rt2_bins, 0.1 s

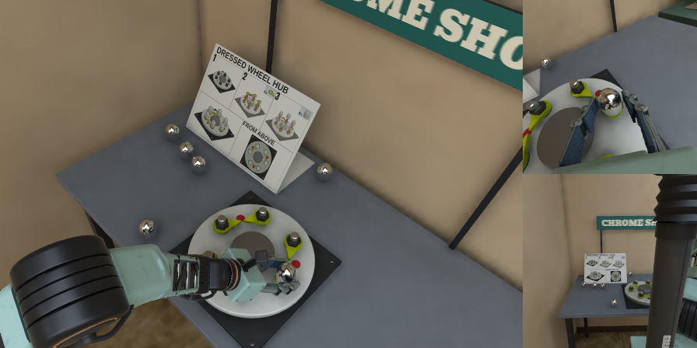R 637 -139 88, 74 -22 -63, -27 -96 1, 55. Base. Camera 236 -403 951, 50 45 -74, 71 -70 6

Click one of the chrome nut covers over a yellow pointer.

0 128 129 129 128 128 128 130 128 128 128
